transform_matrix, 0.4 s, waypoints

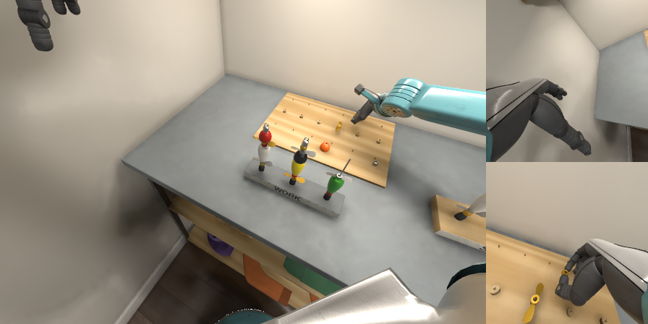R 554 -562 887, 35 14 -93, 50 -86 5, 3, tips 18 32 106, 19 56 108, 7 44 72. L 500 92 1245, 3 14 -99, -100 6 -2, 96, tips 15 12 123, 21 -106 124, 4 -106 125. Base. Head -19 50. Camera 152 -25 1327, 60 -21 -77, -33 -95 0
right matrix: 0.792 0.502 0.348 0.554 0.484 -0.863 0.143 -0.562 0.372 0.055 -0.927 0.887; gripper: 0.003; thumb: 0.018 0.032 0.106; index: 0.019 0.056 0.108; middle: 0.007 0.044 0.072
left matrix: -0.053 -0.998 0.032 0.500 -0.989 0.057 0.138 0.092 -0.140 -0.024 -0.990 1.245; gripper: 0.096; thumb: 0.015 0.012 0.123; index: 0.021 -0.106 0.124; middle: 0.004 -0.106 0.125
base: 0.000 0.000 0.000
head: -0.333 0.880

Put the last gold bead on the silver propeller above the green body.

right matrix: 0.737 0.586 0.335 0.531 0.559 -0.809 0.184 -0.524 0.379 0.052 -0.924 0.958; gripper: 0.000; thumb: 0.018 0.035 0.106; index: 0.019 0.052 0.107; middle: 0.007 0.044 0.067
head: -0.330 0.880
